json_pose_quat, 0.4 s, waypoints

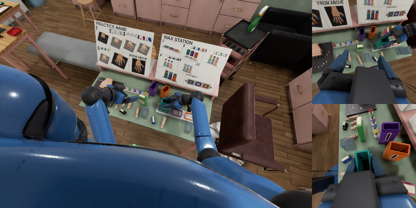R 494 83 124, -1 72 -69, 100 1 0, 46. L 396 272 302, 62 -25 -74, -38 -93 0, 90. Base. Camera 90 21 902, 43 14 -89, 31 -95 0
{"right": {"position": [0.494, 0.083, 0.124], "rotation": [0.279, -0.649, -0.652, -0.276], "gripper": 0.046}, "left": {"position": [0.396, 0.272, 0.302], "rotation": [0.069, 0.916, -0.180, 0.352], "gripper": 0.090}, "base": [0.000, 0.000, 0.000]}

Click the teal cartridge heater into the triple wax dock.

{"right": {"position": [0.494, 0.091, 0.120], "rotation": [0.280, -0.649, -0.651, -0.279], "gripper": 0.036}, "left": {"position": [0.396, 0.270, 0.302], "rotation": [0.072, 0.915, -0.185, 0.352]}, "base": [0.000, 0.000, 0.001]}
